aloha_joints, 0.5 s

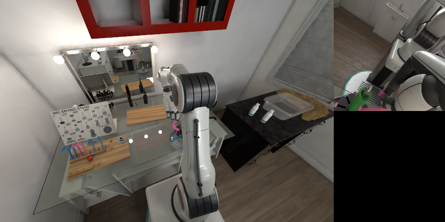R joints 8 22 92 -57 135 126, 464 -111 320, -8 -7 -99, -100 4 7, 0, tips 23 57 175, 24 77 177, 9 64 89, -14 61 80, -31 60 72. Torso joints 559. Base. Camera 19 128 873, 68 -25 -69, -34 -94 0
[0.138, 0.391, 1.610, -1.002, 2.349, 2.201, 0.00, 0.023, 0.057, 0.175, 0.024, 0.077, 0.177, 0.009, 0.064, 0.089, -0.014, 0.061, 0.080, -0.031, 0.060, 0.072, 0.559, 0.000, 0.000, 0.000]

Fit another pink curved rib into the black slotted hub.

[0.112, 0.375, 1.636, -1.031, 2.308, 2.169, 0.00, 0.028, 0.085, 0.164, 0.028, 0.050, 0.165, 0.009, 0.064, 0.089, -0.014, 0.061, 0.079, -0.031, 0.060, 0.072, 0.558, 0.000, 0.000, 0.000]
